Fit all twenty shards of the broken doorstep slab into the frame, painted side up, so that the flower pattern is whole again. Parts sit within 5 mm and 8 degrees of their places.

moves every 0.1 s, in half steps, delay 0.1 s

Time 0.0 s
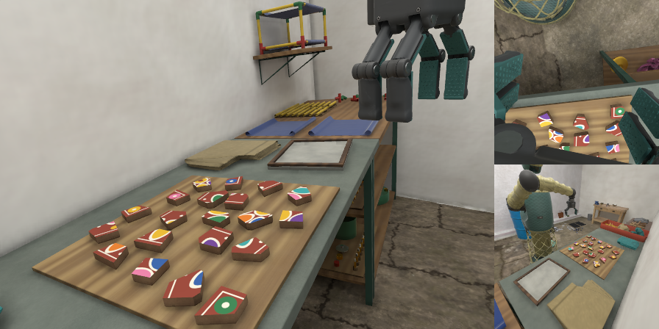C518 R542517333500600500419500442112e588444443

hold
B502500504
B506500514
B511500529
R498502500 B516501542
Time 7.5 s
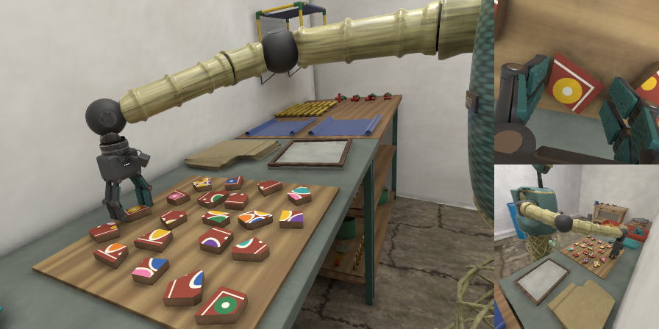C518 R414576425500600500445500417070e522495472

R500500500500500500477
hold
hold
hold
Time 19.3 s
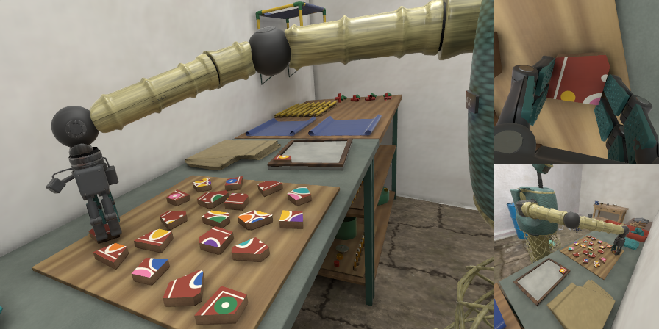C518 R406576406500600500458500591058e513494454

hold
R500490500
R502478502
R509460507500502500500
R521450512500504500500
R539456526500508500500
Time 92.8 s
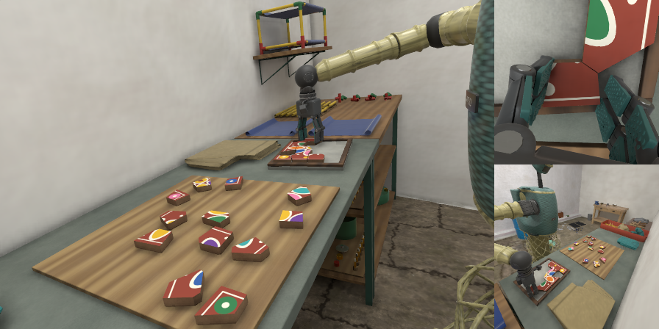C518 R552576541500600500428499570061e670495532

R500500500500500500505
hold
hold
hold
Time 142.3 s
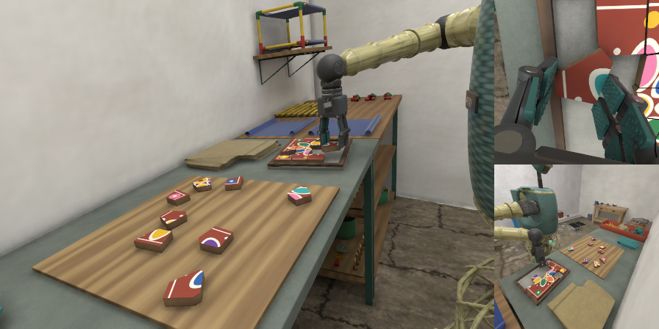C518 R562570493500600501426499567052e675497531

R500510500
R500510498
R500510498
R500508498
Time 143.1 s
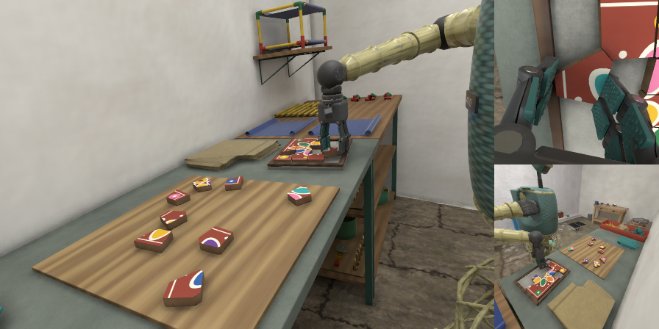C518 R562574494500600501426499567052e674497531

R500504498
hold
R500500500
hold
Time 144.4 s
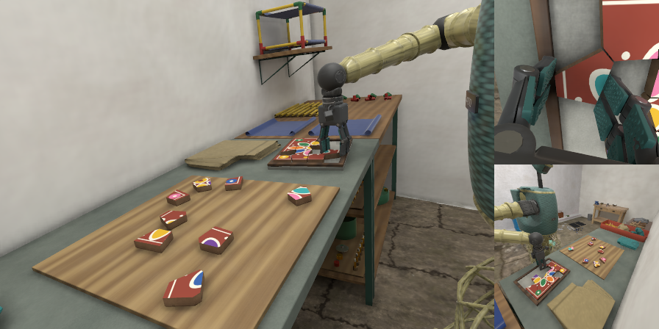C518 R562575493499600501426499567057e674497531

R489470487500498500500
R477462471500498500514
R461466452500496500500
R448478436e406462518
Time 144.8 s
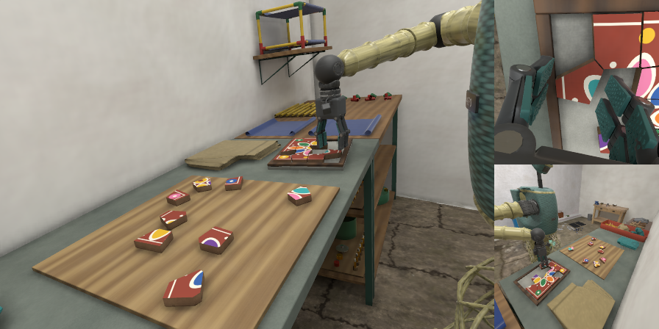C518 R557568488499600501425499566071e667493533

R438490423500494498500e385458522
R432498416500492500500
R429500412500494500500
R429500412498494500500
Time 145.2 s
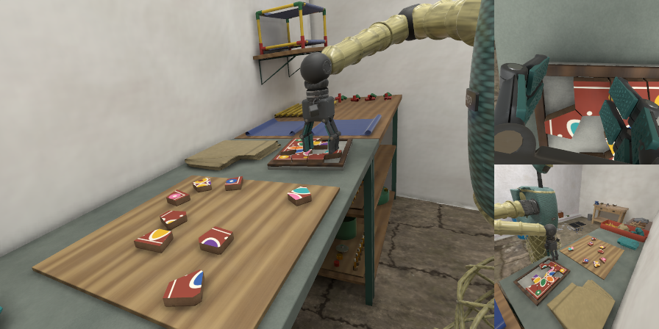C518 R542567470500600501422499562071e638483536

R429498412498494502500
R429500414500494502500
R429500414500492500500e368478476
R429500412498492500500e373486469
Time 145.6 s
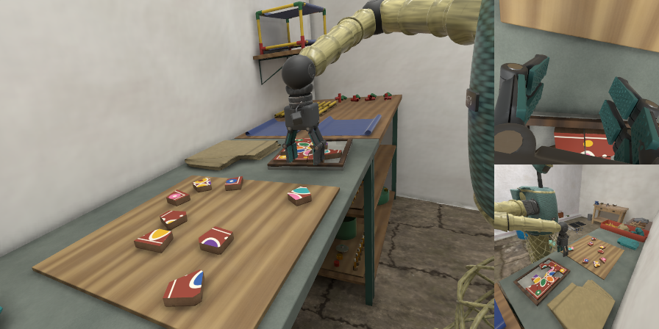C518 R527567451500600501419500558071e607475532

R429500414498494502500e377486461
R429498414498494502500e382486455
R429500414500494502500e385490450
R427500414500494502500e389492444
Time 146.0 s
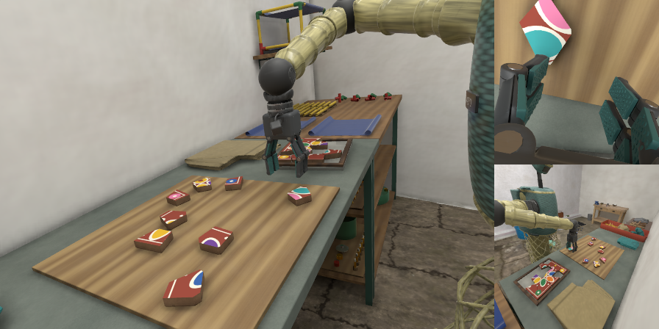C518 R511567431500600501416500554071e579472522

R429500414498494502500e396494439
R429500414498494502500e400498435
R429498414500492502500e404502434
R429500414500492500500e409506430
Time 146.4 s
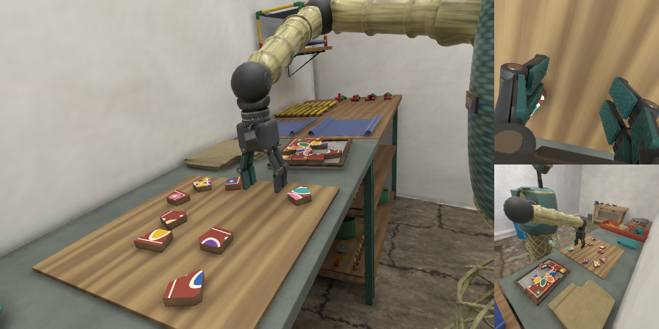C518 R497567414500600500414500551071e562471512

R429502414500494500500e415508429
R428506416500494502500
R432508420498494502500
R441512429498494502500
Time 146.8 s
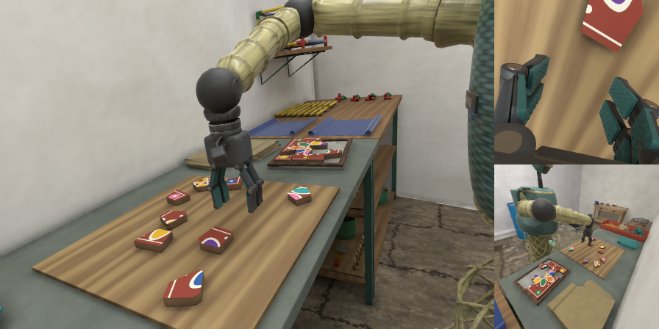C518 R480568393501600500411501545071e538474491

R452516443
R460514456500498502500
R473510471500498502500
R484506484500498502500
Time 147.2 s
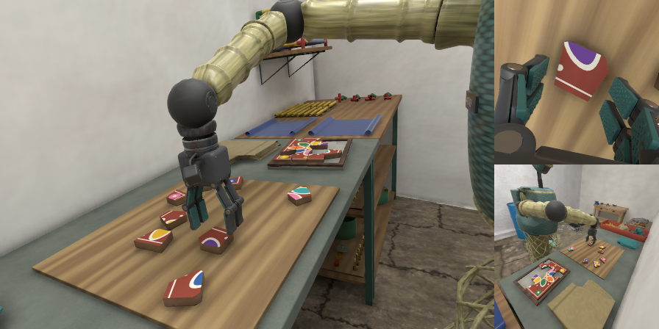C518 R472571383501600500410500543071e530476482

R492504495
hold
hold
hold
hold
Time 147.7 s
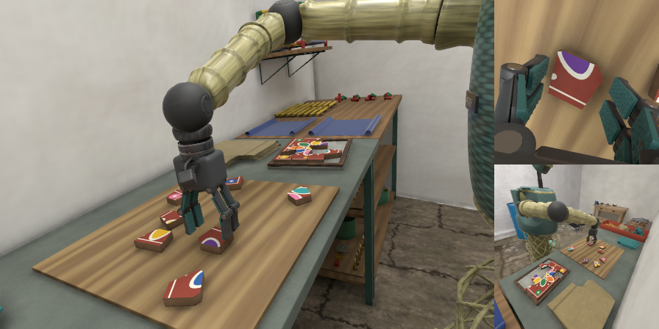C518 R470571382500600500410500543071e529476480

hold
R502500500
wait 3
R500504500
R500508500
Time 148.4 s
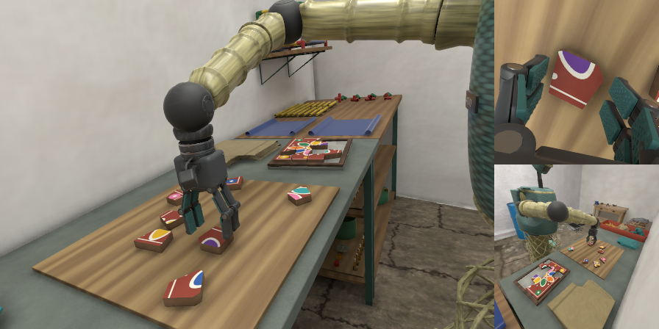C518 R470572382500600500410500543071e529477480

R500514500
R500518500
R500518500
R500512498
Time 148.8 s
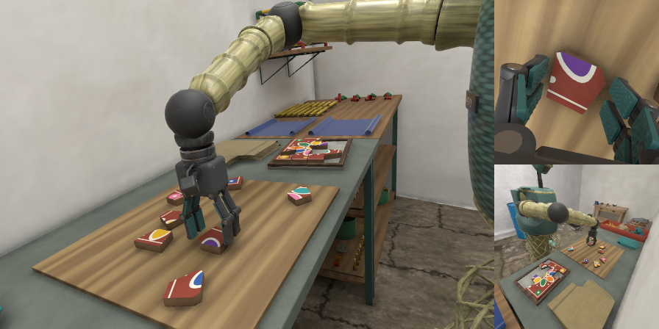C518 R470575382500600500410500543071e528478480

hold
hold
R500500500500500500477
hold
hold
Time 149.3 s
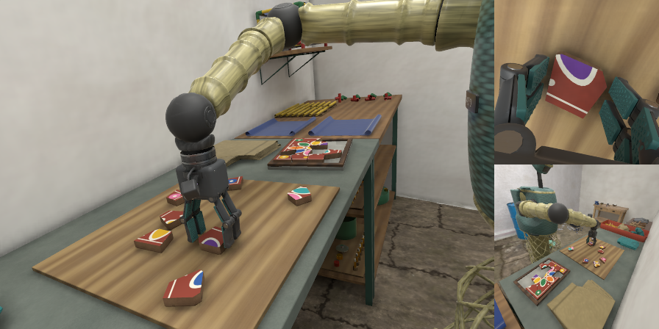C518 R470576382500600500410500543071e528479479

hold
hold
hold
R500490500
R502478500e505494507
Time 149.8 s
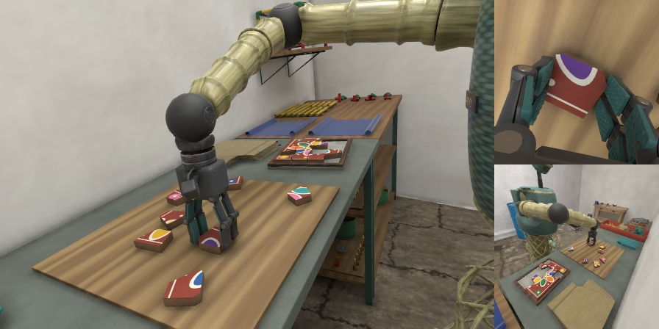C518 R470576382500600500410500543059e528478479

R507462507500502500500
R514452520500506500500
R526456537500510500500
R539470552500514500500
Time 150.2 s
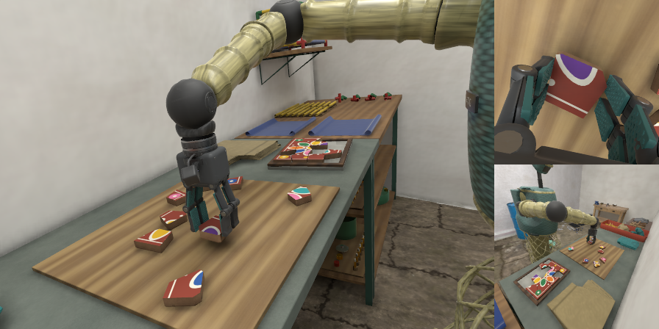C518 R472569384500600500411500545059e531475482

R549486570500518500500
R558496580500522498500e567496573
R563500585500524498500
R563500585500524498500
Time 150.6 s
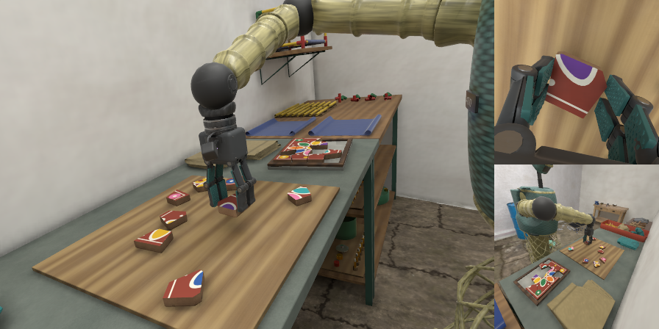C518 R484565401499600500419500558059e548471500

R563498585502524498500
R563498585502524498500
R563500585500522500500e594502564
R563498585500522500500e598510563
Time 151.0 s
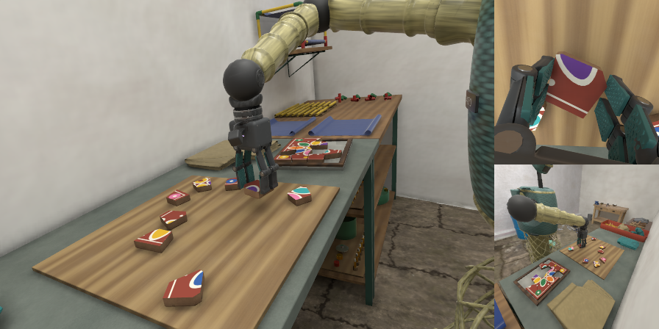C518 R498565420499600500431499572059e567470515

R563498585500524498500
R561498585502524498500
R561500585502524498500
R563500585502524500500e614516544
